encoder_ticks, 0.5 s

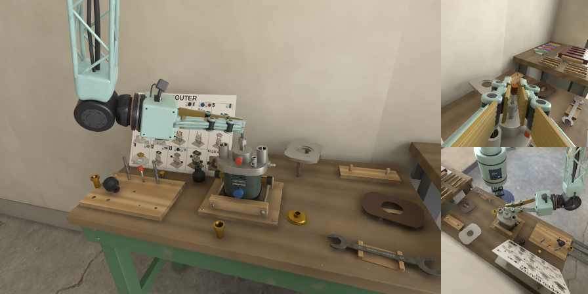R joints -23 56 99 -48 91 161, 678 0 1020, -28 -92 -26, -95 30 -1, 12. Torso joints 162. Base. Camera 140 341 1276, 78 -43 -45, -50 -86 -6
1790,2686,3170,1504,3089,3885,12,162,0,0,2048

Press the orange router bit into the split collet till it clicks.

1790,2705,3167,1503,3077,3897,8,161,0,0,2048
